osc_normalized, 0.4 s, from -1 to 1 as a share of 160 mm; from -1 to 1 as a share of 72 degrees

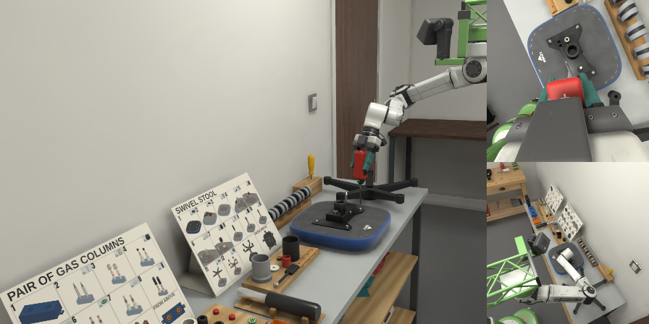R 703 324 247, 13 48 -87, 97 -26 0, 46. Base. Camera 156 1951 729, 54 -80 -25, -84 -54 -6

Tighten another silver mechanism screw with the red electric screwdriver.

[-0.002, 0.006, -0.092, 0.000, 0.000, 0.000, 0.22, 0.000, 0.000, 0.000]
